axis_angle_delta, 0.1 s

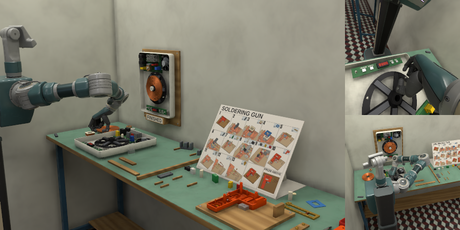R 399 -165 80, -9 -9 -99, -66 75 -1, 13, tips 17 27 106, 18 67 108, 6 43 74, -10 40 66, -21 40 59. Base. Camera -513 -1896 605, 61 76 -22, 78 -63 -1

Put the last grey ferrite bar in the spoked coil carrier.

position: -0.9 5.3 0.1; rotation: 0.26 -0.10 0.96 4.7; gripper: 1.3; thumb: 0.0 0.0 0.0; index: 0.0 0.0 0.0; middle: 0.0 0.0 0.0; ring: 0.0 0.0 0.0; little: 0.0 -0.1 0.1
base: 0.0 0.0 0.0
